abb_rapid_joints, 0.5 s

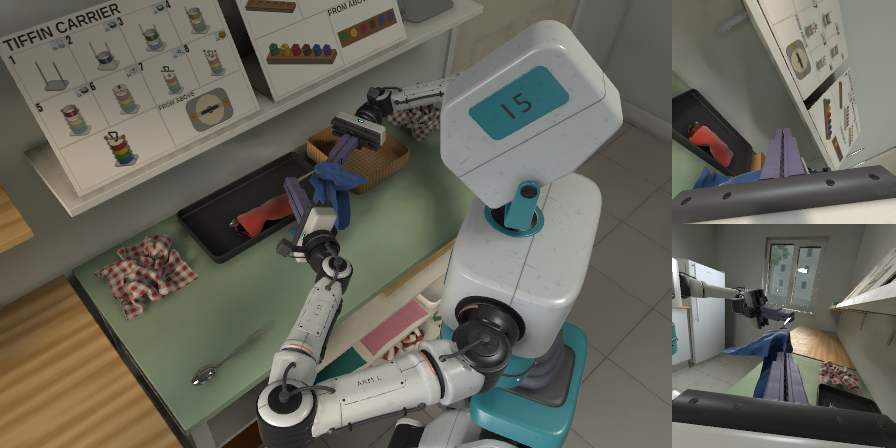R joints 94 63 -110 88 5 60 -105, 505 -154 1014, 10 99 -10, 100 -10 0, 2. L joints 93 48 -101 129 -15 -38 -7, 522 -9 1076, 72 -69 0, -24 -25 94, 2. Torso joints 290. Base. Camera 51 764 1942, 29 -61 -74, -90 -43 0
T_ROB_R: MoveAbsJ [94.4,62.9,-109.6,87.6,5.2,60.1,-104.8], vmax, fine, tool0;
T_ROB_R: g_MoveTo 2.4;
T_ROB_L: MoveAbsJ [92.7,48.3,-101.2,129.4,-15.2,-38.2,-6.8], vmax, fine, tool0;
T_ROB_L: g_MoveTo 2.2;
Set_torso [290.3];
Set_base [0.0,0.0,0.0];

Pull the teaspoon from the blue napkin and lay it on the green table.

T_ROB_R: MoveAbsJ [94.4,65.3,-109.5,87.8,4.2,62.2,-104.5], vmax, fine, tool0;
T_ROB_R: g_MoveTo 0.0;
T_ROB_L: MoveAbsJ [92.6,48.4,-101.1,129.4,-15.4,-38.6,-6.7], vmax, fine, tool0;
T_ROB_L: g_MoveTo 0.0;
